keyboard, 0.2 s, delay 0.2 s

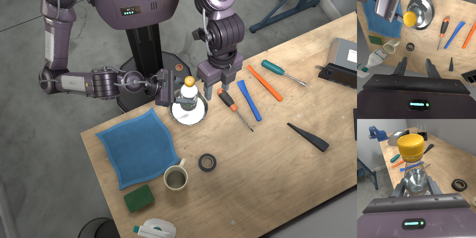R 40 884 373, 89 46 1, 1 1 -100, 56. L 106 732 316, 2 97 -25, 84 12 53, 50. Camera 1053, 0 95 30, 100 0 0

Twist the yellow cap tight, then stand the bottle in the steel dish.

R> f8 x2
